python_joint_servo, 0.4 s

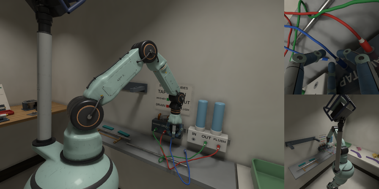R joints 24 37 98 3 40 -43, 474 -213 117, 0 0 -100, 96 29 0, 28, tips 0 -23 147, 19 11 146, -18 11 146. Torso joints 309. Base. Camera -346 -463 542, 84 51 -19, 52 -85 4
arm.servo_j([0.416, 0.654, 1.709, 0.056, 0.693, -0.748])
arm.gripper.move(0.028)
arm.move_thumb(0.000, -0.023, 0.147)
arm.move_index(0.019, 0.011, 0.146)
arm.move_middle(-0.018, 0.011, 0.146)
torso.move(0.309)
base.move(0.000, 0.000, 0.000)

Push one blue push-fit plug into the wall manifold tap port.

arm.servo_j([0.418, 0.647, 1.723, 0.057, 0.686, -0.751])
arm.gripper.move(0.027)
arm.move_thumb(0.000, -0.022, 0.147)
arm.move_index(0.018, 0.010, 0.147)
arm.move_middle(-0.019, 0.011, 0.147)
